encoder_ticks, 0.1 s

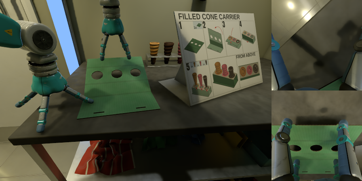R joints 88 36 -85 51 -86 78 8, 633 -227 124, 12 -5 -99, -90 -42 -9, 126, tips 0 -72 123, 69 0 126, 0 73 123, -73 0 123. L joints 86 8 -96 47 -85 70 35, 538 24 -6, 5 7 -100, 94 -35 2, 126, tips 0 105 99, 104 0 100, 0 -104 100, -106 0 98. Torso joints 429. Base. Head -30 32. Camera 152 -45 244, 73 -43 -52, -51 -86 0
3054,2452,1079,2630,1068,2930,2145,126,0,-72,123,69,0,126,0,73,123,-73,0,123,3024,2141,958,2579,1077,2845,2448,126,0,105,99,104,0,100,0,-104,100,-106,0,98,429,0,0,2048,1701,2407

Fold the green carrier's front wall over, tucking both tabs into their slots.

3049,2432,1083,2583,1077,2936,2115,126,0,-73,123,73,0,123,0,72,123,-73,0,123,3019,2093,923,2526,1054,2869,2459,126,0,105,99,106,0,99,0,-106,99,-94,0,111,428,0,0,2048,1702,2406
